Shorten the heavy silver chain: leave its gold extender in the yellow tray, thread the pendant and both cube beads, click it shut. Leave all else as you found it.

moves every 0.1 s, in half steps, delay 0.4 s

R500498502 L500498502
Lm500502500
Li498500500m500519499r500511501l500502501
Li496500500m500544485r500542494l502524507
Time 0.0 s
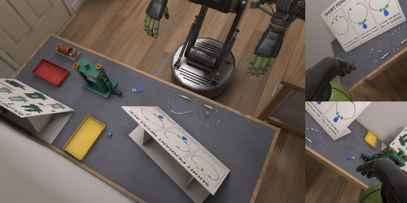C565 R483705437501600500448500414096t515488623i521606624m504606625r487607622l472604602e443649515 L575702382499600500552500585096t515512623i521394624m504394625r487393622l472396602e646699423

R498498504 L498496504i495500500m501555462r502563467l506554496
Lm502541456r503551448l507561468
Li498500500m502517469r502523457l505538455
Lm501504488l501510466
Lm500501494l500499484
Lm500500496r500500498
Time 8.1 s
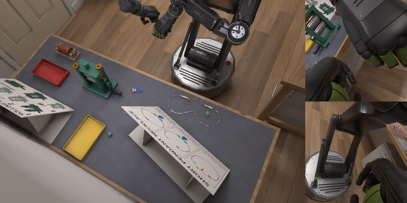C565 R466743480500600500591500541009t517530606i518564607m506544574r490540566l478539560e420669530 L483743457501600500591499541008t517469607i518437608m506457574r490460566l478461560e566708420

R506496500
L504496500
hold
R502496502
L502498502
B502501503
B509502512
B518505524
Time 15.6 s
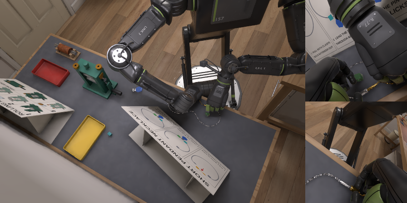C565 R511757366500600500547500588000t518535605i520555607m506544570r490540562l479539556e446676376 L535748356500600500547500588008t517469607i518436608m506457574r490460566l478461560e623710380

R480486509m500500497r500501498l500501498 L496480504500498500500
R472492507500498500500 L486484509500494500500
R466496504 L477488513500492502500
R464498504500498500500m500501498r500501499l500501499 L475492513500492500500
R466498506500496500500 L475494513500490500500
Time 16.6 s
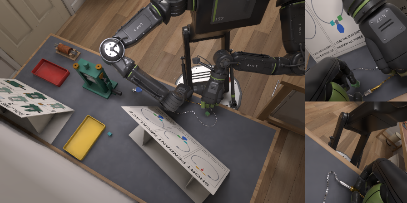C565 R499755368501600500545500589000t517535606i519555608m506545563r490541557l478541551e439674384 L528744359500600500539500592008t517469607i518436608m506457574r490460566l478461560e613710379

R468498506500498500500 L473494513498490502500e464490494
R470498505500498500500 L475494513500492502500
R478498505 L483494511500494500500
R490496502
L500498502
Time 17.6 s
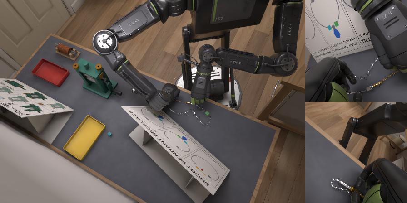C565 R486755369500600500542501591000t517535606i519555608m506545563r490542556l478542551e433673391 L518743363500600500528500596008t517469607i518436608m506457574r490460566l478461560e601707377

R502498502 L490546494500514500500
L492540496500510500500
L496538498
L500532500
L502518502
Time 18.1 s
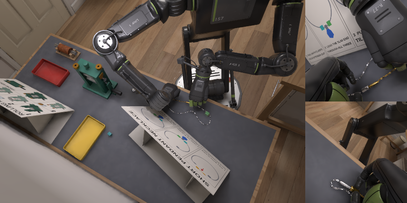C565 R486755369500600500542500591000t517535606i519555608m506545563r490542556l478542551e434673391 L516750362500600500535500594008t517469607i518436608m506457574r490460566l478461560e601709378

hold
hold
hold
L504502498
L504506496
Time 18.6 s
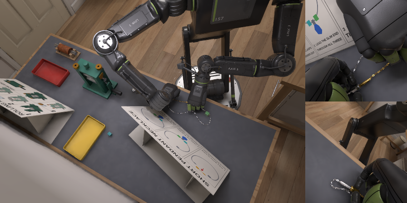C565 R486755369500600500542500591000t517535606i519555608m506545563r490542556l478542551e434673391 L515757361500600500537500593008t517469607i518436608m506457574r490460566l478461560e602712380

L504506498
hold
L504504500500500500500
hold
hold
L504502502i500499501
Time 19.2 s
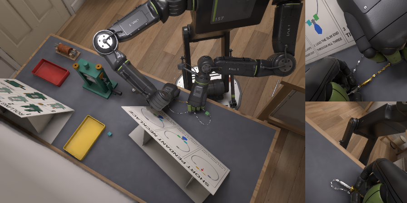C565 R486755369500600500542500591000t517535606i519555608m506545563r490542556l478542551e434673391 L515757361500600500537500593008t517469606i518437607m506457574r490460566l478461560e602712380

L506498502
hold
Rt501505498r500501500 Li499499501
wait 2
Lt500495500i500505501
hold
L502500504i501505500
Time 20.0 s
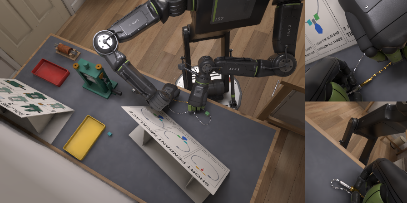C565 R486755369500600500542500591000t517535606i519555608m506545563r490542556l478542550e434673391 L516757361500600500537500593007t517469607i518437608m506457574r490460566l478461560e602712380

Li501505500
Lt500499500i501505500
Lt500503500i500501500
Lt500500498i500501498r500500499l500500499
Lt501497497i501503497m500500497r500500497l501500497
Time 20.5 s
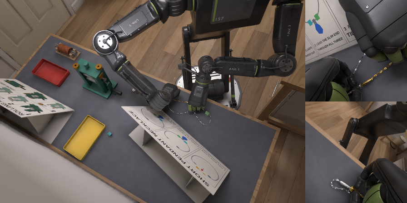C565 R486755369500600500542500591000t517535606i519554608m506545563r490543556l478542550e434673391 L516757361500600500537500593001t517465607i518441608m506457574r490460566l478461560e602712380

Lt501495497i501505497
Lm500500497r500500497l501499497
Lt500495499i500505499m500500497r500500497l501500497
Ri502493496 Lm500500497l501500498
Lt500495498m500500497r500500497l500500498
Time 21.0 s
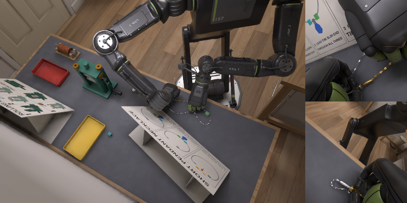C565 R486755369500600500542500591000t517535606i519554608m506545563r490543556l478542550e434673391 L516757361500600500537500593000t518465605i519444606m506457572r490460564l479461558e602712380

Lt501494498i501506498m500500497l500500498
Li501506497m500500497r500499497l500500498
Rt501506498i500493495l500500501 Lt501493497i502507496m500500497l500499498
Rt502513494i501488491m500500502r500500501l501499501 Lt502487493i503512492m500499498l500499499
R500500502t503520489i503482486 Lt503480488i504518487r500499499
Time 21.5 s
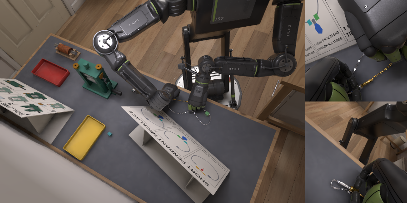C565 R486755369500600500542500591000t517535606i520554608m506545563r490543556l478542550e434673391 L516757361500600500537500593000t517464606i519445607m506456568r490460560l479460554e602712380

R498502502t503520488i504481485m500500501 Li504519487m500499499l500499499
R498502504t503520488m500500499r500500499 Li504519486r500499499
R496500504i505480484l500501500 Ll500499499
R494498504 Lm500500499r499499499
R490498505
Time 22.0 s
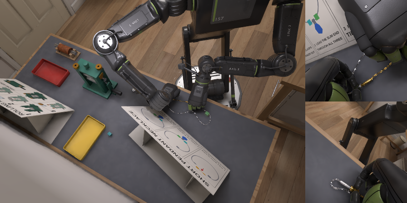C565 R486755369500600500542500591000t518536606i519554608m506545564r490543557l478541551e434673391 L516757361500600500537500593000t518463605i519445607m506456564r490459558l479459552e602712380

R488498505
R488498505
R488498505
R490498505
hold
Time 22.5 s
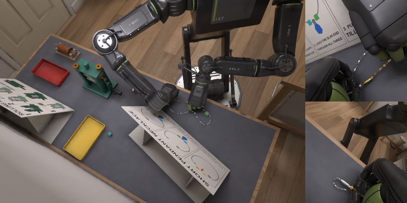C565 R484756370500600499542500591000t518537606i519554608m506545563r490543556l478542551e433673392 L515757361500600500537500593000t519463605i519445608m506455563r490457556l478458551e602712380

hold
Rt502520486i504480485r500501499
hold
hold
hold
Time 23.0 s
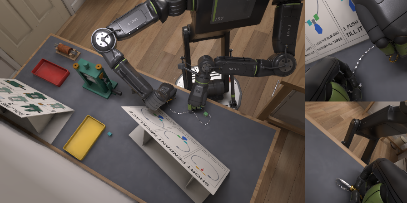C565 R482756370500600500542500591000t518537606i519554608m506545563r490543556l478542551e432673394 L515757361500600500537500593000t519463605i519445608m506455563r490457556l478458551e602712380

Lt501482489i504520485r500499499
Lt500484491i503517487
R504488506 Lt500493497i501508496r500500499
R505474510 Lt500501500i500499500r500501500
R507466510 Lt501503501i500497500
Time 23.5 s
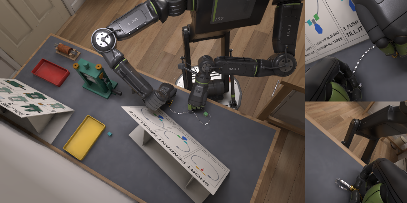C565 R482756370500600500542500591000t518537606i519554608m506545563r490543556l478542551e432673394 L515757361500600500537500593000t519463605i519445608m506455563r490457556l478458551e602712380

R507466510 Lt501504500i500495500
R507466512 Li500497500
R507468512
R506478508 Lt500499500i500498501
hold
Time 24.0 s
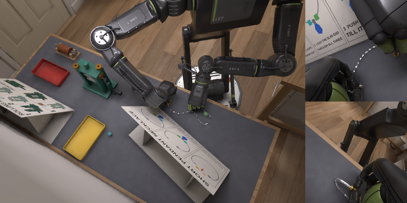C565 R483751372500600499541501591000t518537606i519555608m506545563r490543556l478542551e430671396 L516757361500600500537500593001t519465606i519443608m506455563r490458556l478458551e602712380

hold
hold
Li499498501
hold
hold
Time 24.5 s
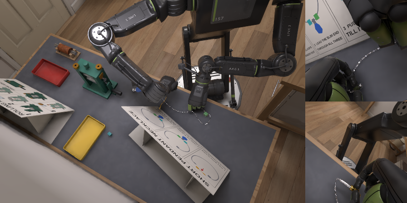C565 R484746374500600499542501591000t518537606i519555608m506545563r490543556l478542551e429670398 L516757361500600500537500593003t519466606i519441607m506455563r490458556l478458551e602712380

R498484502500510498500 L504474500502498502500i500497502e500484490
R494470502498518496500 L508452496504496504500
R492456502496528494500 L519446489509490512500t499501500i500498500m500501504r500500503l500501501
R492448504496534494500 L529458483515484519500t499502500m500501506r500501504l501502505e541486490
R490444503496536492500 L537468480519480523500m500500506r500503505l500501504e551482489
